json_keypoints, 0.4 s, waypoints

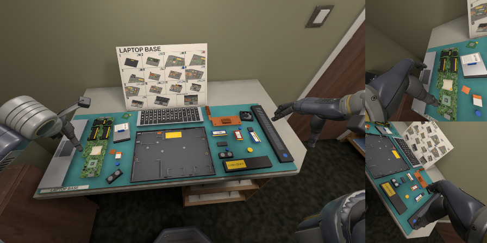R 364 -361 1059, 0 -1 -100, 90 44 0, 96, tips 15 -12 123, 21 106 124, 4 106 125, -13 107 122, -28 104 102. L 449 337 989, 0 0 -100, -80 -60 0, 96, tips 15 9 124, 24 -102 126, 6 -104 125, -10 -41 66, -22 -39 59. Base. Camera 110 -7 1430, 65 -6 -76, -9 -100 0
{"right": {"points": [364.2, -360.4, 1179.4, 312.2, -386.4, 1059.5, 416.5, -335.7, 1059.4], "thumb": [14.9, -12.1, 123.1], "index": [21.1, 105.7, 124.2], "middle": [4.0, 106.3, 125.3], "ring": [-12.5, 106.7, 121.6], "little": [-28.1, 104.4, 102.2]}, "left": {"points": [449.2, 337.1, 1108.5, 402.8, 301.8, 988.7, 495.7, 371.3, 988.4], "thumb": [15.1, 9.2, 124.0], "index": [23.7, -101.8, 125.6], "middle": [6.1, -103.6, 125.5], "ring": [-10.1, -40.6, 65.7], "little": [-21.6, -38.9, 59.3]}, "base": [0.0, 0.0, 0.000]}

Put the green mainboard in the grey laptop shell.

{"right": {"points": [364.0, -360.4, 1179.5, 312.0, -386.3, 1059.5, 416.3, -335.6, 1059.4], "thumb": [14.9, -12.0, 123.1]}, "left": {"points": [490.0, 324.9, 1073.4, 467.9, 271.6, 953.3, 511.9, 378.9, 953.6], "thumb": [15.2, 9.3, 124.1], "index": [23.8, -103.5, 125.5], "middle": [6.0, -103.8, 125.5], "ring": [-10.1, -40.7, 65.5], "little": [-21.6, -38.7, 59.8]}, "base": [0.0, -0.1, 0.000]}
